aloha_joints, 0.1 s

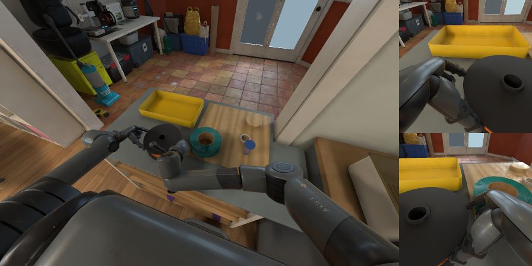R joints 58 0 -96 88 8 -84 152, 422 256 860, 22 51 -83, 90 -43 -3, 58, tips 17 -4 123, 28 97 125, 6 44 75, -13 40 67. L joints -38 53 12 120 60 -34 39, 421 437 863, 22 -50 -84, -90 -44 2, 65, tips 17 9 123, 29 -101 125, 6 -44 75, -13 -40 66. Torso joints 689. Base. Camera 122 25 1438, 59 20 -78, 32 -95 0
[-0.665, 0.926, 0.217, 2.089, 1.042, -0.596, 0.687, 0.67, 0.017, 0.009, 0.123, 0.029, -0.101, 0.125, 0.006, -0.044, 0.075, -0.013, -0.040, 0.066, 1.017, -0.006, -1.680, 1.530, 0.135, -1.468, 2.661, 0.60, 0.017, -0.004, 0.123, 0.028, 0.097, 0.125, 0.006, 0.044, 0.075, -0.013, 0.040, 0.067, 0.689, 0.000, 0.000, 0.000]

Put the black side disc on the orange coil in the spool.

[-0.658, 0.929, 0.200, 2.081, 1.052, -0.586, 0.668, 0.52, 0.016, 0.008, 0.123, 0.028, -0.093, 0.127, 0.006, -0.044, 0.074, -0.013, -0.040, 0.067, 1.027, -0.011, -1.693, 1.519, 0.142, -1.450, 2.670, 0.45, 0.018, -0.003, 0.124, 0.028, 0.092, 0.126, 0.006, 0.044, 0.075, -0.013, 0.040, 0.067, 0.689, 0.000, 0.000, 0.000]
